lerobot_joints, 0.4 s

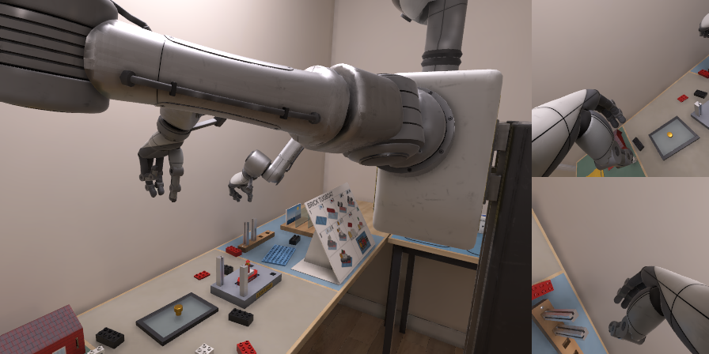R joints 89 50 -125 95 32 -57 83, 754 -324 1020, 10 -56 -82, 99 14 2, 32, tips 15 27 134, 25 74 135, 7 75 135, -11 43 71. L joints 75 81 -63 123 -111 69 -121, 543 241 1199, 0 0 -100, -100 10 0, 47, tips 13 -19 134, 26 -82 136, 7 -83 136, -11 -43 71. Torso joints 869. Base. Camera -23 701 1387, 54 -82 -21, -83 -55 2
{"right_j1.pos": 89.3, "right_j2.pos": 50.0, "right_j3.pos": -125.4, "right_j4.pos": 94.6, "right_j5.pos": 31.9, "right_j6.pos": -56.8, "right_j7.pos": 82.8, "right_grip.pos": 31, "right_thumb_x.pos": 14.6, "right_thumb_y.pos": 26.6, "right_thumb_z.pos": 133.9, "right_index_x.pos": 25.3, "right_index_y.pos": 74.5, "right_index_z.pos": 135.3, "right_middle_x.pos": 6.6, "right_middle_y.pos": 74.7, "right_middle_z.pos": 135.5, "right_ring_x.pos": -10.9, "right_ring_y.pos": 43.5, "right_ring_z.pos": 70.8, "left_j1.pos": 74.7, "left_j2.pos": 81.1, "left_j3.pos": -63.3, "left_j4.pos": 122.8, "left_j5.pos": -110.6, "left_j6.pos": 68.6, "left_j7.pos": -120.9, "left_grip.pos": 46, "left_thumb_x.pos": 13.4, "left_thumb_y.pos": -19.4, "left_thumb_z.pos": 134.4, "left_index_x.pos": 25.7, "left_index_y.pos": -82.4, "left_index_z.pos": 135.7, "left_middle_x.pos": 6.9, "left_middle_y.pos": -83.2, "left_middle_z.pos": 135.5, "left_ring_x.pos": -10.9, "left_ring_y.pos": -43.2, "left_ring_z.pos": 70.9, "t1.pos": 868.8, "forward.pos": 0.0, "left.pos": 0.0, "turn_left.pos": 0.0}

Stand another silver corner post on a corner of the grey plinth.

{"right_j1.pos": 94.4, "right_j2.pos": 47.3, "right_j3.pos": -132.7, "right_j4.pos": 95.3, "right_j5.pos": 40.5, "right_j6.pos": -65.7, "right_j7.pos": 84.1, "right_grip.pos": 31, "right_thumb_x.pos": 15.0, "right_thumb_y.pos": 26.6, "right_thumb_z.pos": 133.9, "right_index_x.pos": 25.3, "right_index_y.pos": 74.5, "right_index_z.pos": 135.3, "right_middle_x.pos": 6.6, "right_middle_y.pos": 74.7, "right_middle_z.pos": 135.5, "right_ring_x.pos": -10.9, "right_ring_y.pos": 43.5, "right_ring_z.pos": 70.9, "left_j1.pos": 74.7, "left_j2.pos": 81.1, "left_j3.pos": -63.3, "left_j4.pos": 122.8, "left_j5.pos": -110.6, "left_j6.pos": 68.5, "left_j7.pos": -120.9, "left_grip.pos": 46, "left_thumb_x.pos": 13.3, "left_thumb_y.pos": -19.5, "left_thumb_z.pos": 134.4, "left_index_x.pos": 25.7, "left_index_y.pos": -82.4, "left_index_z.pos": 135.7, "left_middle_x.pos": 6.9, "left_middle_y.pos": -83.8, "left_middle_z.pos": 135.6, "left_ring_x.pos": -10.8, "left_ring_y.pos": -43.2, "left_ring_z.pos": 71.0, "t1.pos": 868.3, "forward.pos": 0.1, "left.pos": 0.0, "turn_left.pos": 0.0}
